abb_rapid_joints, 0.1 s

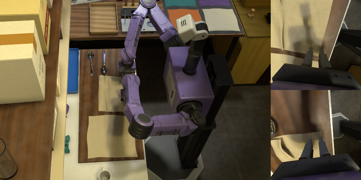R joints 132 61 48 141 -56 -87 8, 337 -194 28, 1 0 -100, -100 4 -1, 23. L joints 115 19 70 120 81 82 -21, 342 -2 28, 2 0 -100, -100 4 -2, 23. Torso joints 742. Base. Camera 494 979 1540, -11 -58 -81, -99 10 6
T_ROB_R: MoveAbsJ [132.3,60.7,47.8,140.5,-55.8,-86.5,8.4], vmax, fine, tool0;
T_ROB_R: g_MoveTo 22.8;
T_ROB_L: MoveAbsJ [114.7,19.0,70.3,119.9,81.0,82.5,-21.4], vmax, fine, tool0;
T_ROB_L: g_MoveTo 22.9;
Set_torso [742.1];
Set_base [0.0,0.0,0.0];

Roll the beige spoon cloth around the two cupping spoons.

T_ROB_R: MoveAbsJ [131.9,60.8,47.2,141.1,-56.3,-86.2,8.7], vmax, fine, tool0;
T_ROB_L: MoveAbsJ [114.1,19.0,70.1,119.9,81.1,82.2,-21.4], vmax, fine, tool0;
Set_base [0.2,0.0,0.0];
